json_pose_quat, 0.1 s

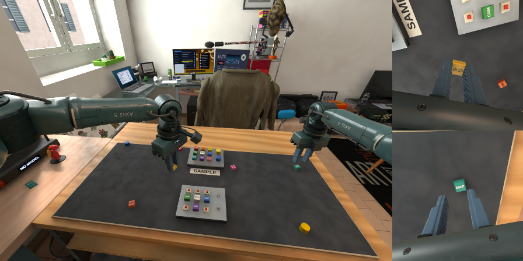R 608 -395 61, -1 1 -100, 12 -99 -1, 30. L 508 94 113, 0 1 -100, -85 52 1, 18. Base. Camera 119 3 497, 84 3 -53, 3 -100 0
{"right": {"position": [0.608, -0.395, 0.061], "rotation": [0.003, -0.998, -0.062, 0.005], "gripper": 0.030}, "left": {"position": [0.508, 0.094, 0.113], "rotation": [0.001, -0.490, 0.872, 0.003], "gripper": 0.018}, "base": [0.000, 0.000, 0.000]}

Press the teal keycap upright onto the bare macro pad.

{"right": {"position": [0.611, -0.400, 0.046], "rotation": [-0.001, -0.998, -0.057, 0.001]}, "left": {"position": [0.499, 0.067, 0.112], "rotation": [0.001, -0.416, 0.909, 0.003], "gripper": 0.000}}
